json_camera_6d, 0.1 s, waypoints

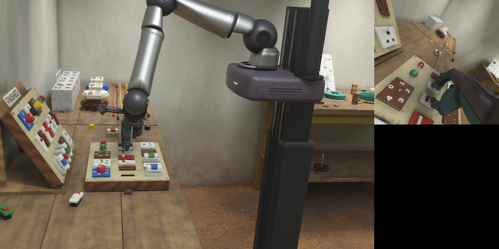R -213 74 1445, -10 91 39, -18 -40 90, 24, tips 14 30 122, 23 69 125, 7 69 125, -10 40 66, -22 39 59. Base. Camera 559, 6 -96 -28
{"arm": {"position": [-0.213, 0.074, 1.445], "rotation": [-0.978, -0.019, -0.206, -0.181, -0.404, 0.897], "gripper": 0.024, "thumb": [0.014, 0.030, 0.122], "index": [0.023, 0.069, 0.125], "middle": [0.007, 0.069, 0.125], "ring": [-0.010, 0.040, 0.066], "little": [-0.022, 0.039, 0.059]}, "base": [0.000, 0.000, 0.000]}

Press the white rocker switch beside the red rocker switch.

{"arm": {"position": [-0.212, 0.064, 1.448], "rotation": [-0.980, -0.006, -0.201, -0.180, -0.415, 0.892], "gripper": 0.033, "thumb": [0.015, 0.021, 0.125], "index": [0.024, 0.068, 0.125], "middle": [0.007, 0.069, 0.125], "ring": [-0.010, 0.040, 0.064], "little": [-0.021, 0.039, 0.059]}, "base": [0.000, 0.000, -0.002]}
